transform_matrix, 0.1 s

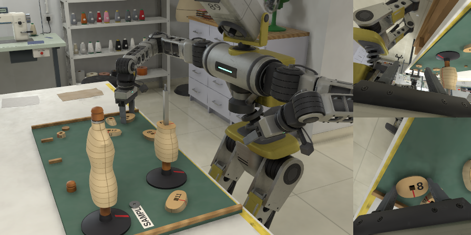R 324 -348 23, 0 0 -100, 72 69 0, 72. L 200 282 159, 0 -74 -67, 100 0 0, 65. Base. Camera 874 1023 613, -46 -81 -38, -87 49 0
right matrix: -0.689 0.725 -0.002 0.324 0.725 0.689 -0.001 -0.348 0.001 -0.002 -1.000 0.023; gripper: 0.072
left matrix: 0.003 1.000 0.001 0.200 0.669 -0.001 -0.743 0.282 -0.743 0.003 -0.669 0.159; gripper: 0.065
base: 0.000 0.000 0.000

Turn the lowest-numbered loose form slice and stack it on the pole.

right matrix: -0.670 0.743 -0.002 0.324 0.743 0.670 -0.001 -0.343 0.001 -0.002 -1.000 0.029; gripper: 0.062
